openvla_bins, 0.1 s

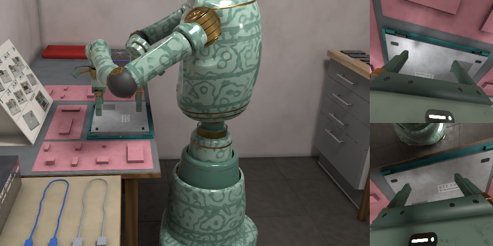R -180 -78 1608, -5 92 39, 13 39 -91, 110. L -318 -62 1549, -6 91 40, -13 -41 90, 110. Base. Camera 1446, 5 -92 -40

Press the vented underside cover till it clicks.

123 116 138 128 128 128 255 131 128 110 128 128 128 255 128 128 128
